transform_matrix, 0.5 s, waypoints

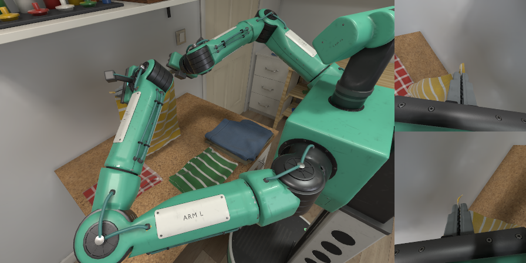R 637 80 1234, 88 -17 -44, -43 -68 -60, 3. L 645 319 1238, 88 13 -45, 42 -67 61, 2. Base. Camera 64 574 1555, 51 -55 -66, -76 -65 -4
right matrix: 0.195 -0.432 0.880 0.637 -0.716 -0.677 -0.174 0.080 0.671 -0.596 -0.441 1.234; gripper: 0.003
left matrix: 0.221 0.416 0.882 0.645 0.728 -0.672 0.135 0.319 0.649 0.613 -0.452 1.238; gripper: 0.002
base: 0.000 0.000 0.000

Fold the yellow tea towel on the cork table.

right matrix: 0.193 -0.433 0.880 0.637 -0.714 -0.677 -0.177 0.080 0.673 -0.595 -0.440 1.233; gripper: 0.001
left matrix: 0.220 0.417 0.882 0.645 0.728 -0.672 0.136 0.321 0.649 0.612 -0.451 1.237; gripper: 0.001
base: -0.059 0.132 0.005
